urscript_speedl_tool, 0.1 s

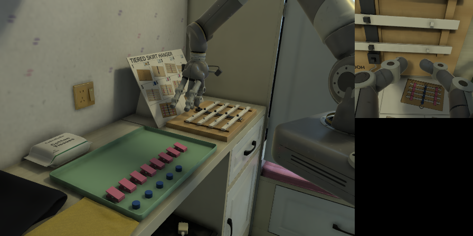R 78 330 1085, -3 100 -1, -50 -2 -87, 19, tips 0 -22 176, 30 124 157, 0 20 178, -30 124 157. Base. Camera 418, 1 34 94, 100 -2 0

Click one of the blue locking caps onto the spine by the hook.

speedl(in_tool([0.060, 0.231, 0.004, 0.00, 0.00, 0.00]), a=5)
rq_move(223)
set_thumb([0.000, 0.000, 0.000])
set_index([0.000, 0.000, 0.000])
set_middle([0.000, 0.000, 0.000])
set_ring([0.000, 0.000, 0.000])
set_base([0.000, 0.000, 0.00])
